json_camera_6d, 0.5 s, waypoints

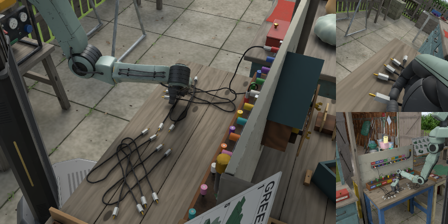R 21 -53 1474, -16 68 72, 32 -65 69, 0, tips 21 43 129, 26 61 130, 8 53 79, -13 50 70. Base. Camera 980, 0 -74 -68
{"arm": {"position": [0.021, -0.053, 1.474], "rotation": [-0.934, -0.340, 0.107, 0.317, -0.654, 0.687], "gripper": 0.000, "thumb": [0.021, 0.043, 0.129], "index": [0.026, 0.061, 0.130], "middle": [0.008, 0.053, 0.079], "ring": [-0.013, 0.050, 0.070]}, "base": [0.000, 0.000, 0.000]}

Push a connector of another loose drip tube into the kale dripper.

{"arm": {"position": [0.026, -0.069, 1.462], "rotation": [-0.934, -0.341, 0.106, 0.317, -0.654, 0.687], "gripper": 0.000, "thumb": [0.023, 0.049, 0.127], "index": [0.026, 0.056, 0.128], "middle": [0.008, 0.053, 0.085], "ring": [-0.013, 0.049, 0.075]}, "base": [0.000, 0.000, 0.000]}
